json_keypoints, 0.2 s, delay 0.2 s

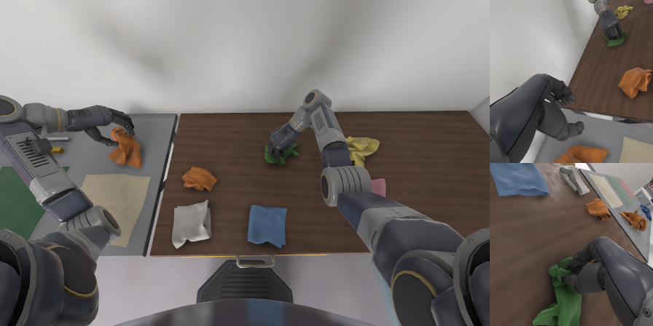R 548 -133 827, 0 1 -100, -42 91 1, 0, tips 14 40 124, 21 54 127, 4 55 126, -13 47 121, -28 49 109. L 495 372 1002, 15 -19 -97, -61 75 -25, 40, tips 15 -19 125, 21 -74 126, 4 -75 125, -12 -75 122, -28 -77 109. Base. Head 0 57. Camera 104 1 1471, 54 0 -84, 0 -100 0
{"right": {"points": [548.4, -134.3, 947.1, 552.5, -142.1, 827.0, 544.0, -124.0, 827.2], "thumb": [14.3, 39.9, 124.2], "index": [21.3, 54.3, 126.7], "middle": [4.2, 55.1, 126.1], "ring": [-12.7, 47.3, 121.2], "little": [-27.9, 49.2, 109.5]}, "left": {"points": [477.1, 395.1, 1118.1, 476.9, 394.3, 994.5, 513.3, 349.2, 1009.1], "thumb": [15.2, -19.5, 124.8], "index": [20.6, -73.8, 125.8], "middle": [3.8, -74.6, 125.4], "ring": [-12.2, -75.3, 121.9], "little": [-27.9, -77.1, 109.3]}, "base": [0.0, 0.0, 0.000], "head": [-0.001, 1.001]}

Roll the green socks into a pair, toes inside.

{"right": {"points": [550.4, -139.2, 944.0, 552.6, -143.1, 823.7, 544.2, -125.0, 824.6], "thumb": [20.7, 79.8, 101.5], "index": [18.7, 27.4, 113.4], "middle": [4.8, 41.9, 119.4], "ring": [-12.7, 47.2, 121.2]}, "left": {"points": [477.3, 395.3, 1118.0, 477.2, 394.3, 994.4, 513.3, 349.6, 1009.0], "thumb": [15.3, -19.5, 124.8], "index": [20.6, -74.0, 125.9], "middle": [3.8, -74.5, 125.1], "ring": [-12.2, -76.1, 121.8], "little": [-27.8, -77.6, 109.3]}}
